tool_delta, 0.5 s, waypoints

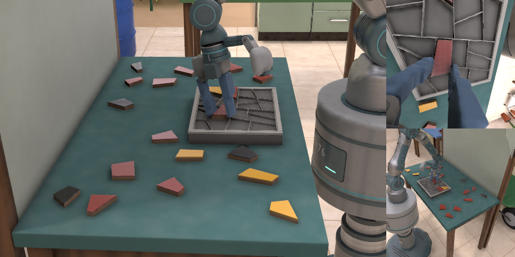R 76 551 1187, 21 97 -11, 86 -24 -45, 37. Base. Camera 604, -1 45 89, 100 2 0

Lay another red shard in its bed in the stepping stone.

R500500500500500501515 B501500500
